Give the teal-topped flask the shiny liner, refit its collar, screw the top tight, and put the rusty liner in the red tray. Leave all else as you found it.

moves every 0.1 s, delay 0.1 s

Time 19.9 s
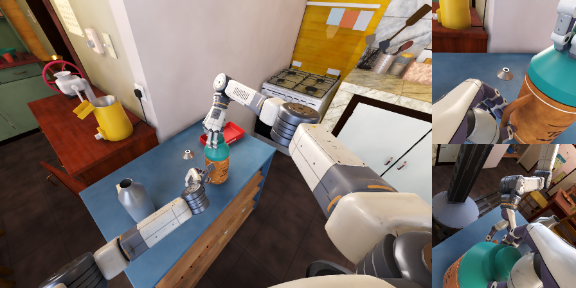C542 R499615383500600500457500410056t516511624i524582625m506582625r490543556l478542551e548563340 L486649363546571554576500435017t514469624i521437625m504437625r488436622l472434609e422616266 E479543

R501502500500501500500t500497500i500503500m500503500
Rt500496500i500505500m500505500e504497500
R502501500t500489499i500511500m500511500r500498504l500499503
R501497500500502500500t500492500i500507500m500509500r500499503 Lt500501500
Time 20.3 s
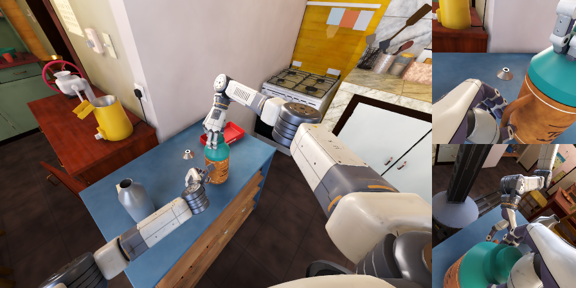C542 R499616383500600500457500410065t516506624i524586625m506586625r490543556l478542551e549563339 L486650363546571554576500435017t515469624i521437625m504437625r488436622l472434609e422617265 E479543

R500497500500520500500t500497500i500503500m500503500r500498507l501498506
R500499501500541500500t499502500i500499500l501499503
R502501501500556500500r500500504l500500503e568507489
R502500500500559501500r500500502l500500502
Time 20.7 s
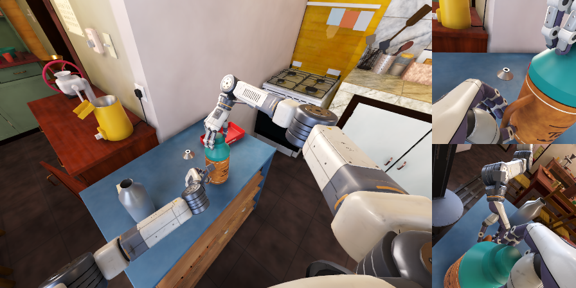C542 R500616383501600500421501439075t515502624i524591625m506592625r490541563l478540557e565565337 L486650363546571554576500435018t515470624i521437625m504437625r488436622l472434609e422616265 E479543

R501499499500559501500t500501500r500500502
R499499499500556501500
R498499499500551501500r500500501l501500501e539489484
R499500499501546501500
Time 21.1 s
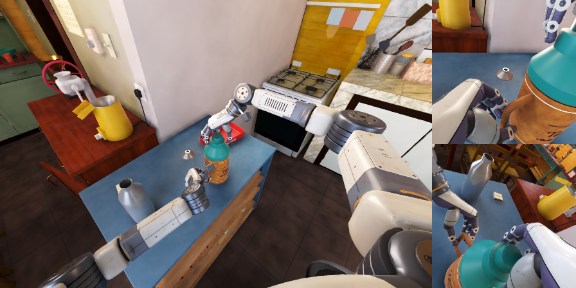C542 R500615383501600500400501504074t515502624i524591625m506591625r490541565l478540558e582564332 L486650363546571554576500435018t515470624i521437625m504437625r488436622l472434609e422616265 E479543

R500499500501543501500
R500500499500541501500l500499501
R499500500500541501500
R499500500500542500500
